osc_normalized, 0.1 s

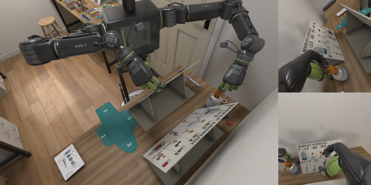R 460 -14 382, 5 63 -77, 100 -8 0, 40, tips 15 19 124, 24 74 125, 6 74 125, -10 40 66, -21 39 60. L 483 324 205, 0 0 -100, -58 82 0, 12, tips 15 -33 124, 24 -63 126, 6 -58 125, -10 -40 66, -21 -39 59. Base. Camera 814 -165 825, -59 11 -80, 30 95 -9

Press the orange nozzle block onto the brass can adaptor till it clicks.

[0.000, 0.000, 0.000, 0.000, 0.000, 0.000, 0.17, 0.000, 0.000, 0.000, 0.000, 0.000, 0.000, 0.000, 0.000, 0.000, 0.000, 0.000, 0.000, 0.000, 0.000, 0.000, 0.002, -0.001, -0.004, 0.000, 0.000, 0.000, 0.93, 0.000, -0.011, 0.000, 0.000, 0.014, 0.002, 0.000, 0.010, 0.000, 0.000, 0.000, 0.000, 0.000, 0.000, 0.000, 0.000, 0.000, 0.000]
